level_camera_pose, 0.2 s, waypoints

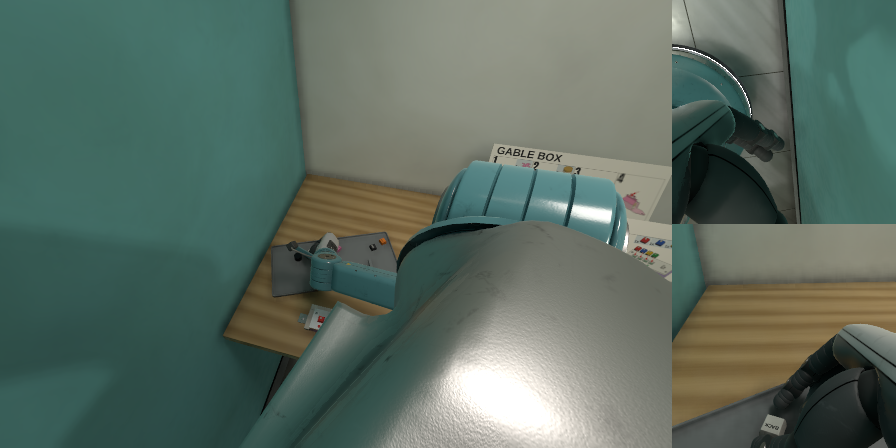R -68 671 507, -52 76 39, 61 0 80, 16, tips 15 25 125, 15 68 125, 7 44 74. L -285 717 -184, -38 24 89, -12 -97 21, 96, tips 15 12 123, 21 -106 124, 4 -106 125. Base. Head -58 48. Camera 695, 0 74 67, 100 0 0
R483668377448576539561500580016t500500500i500500500m500500500 L429679204462524589488403521096t500500500i500500500m500500500 B500500500 E500500

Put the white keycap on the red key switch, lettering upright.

R483669377449576540561500579016t500500499 E501500
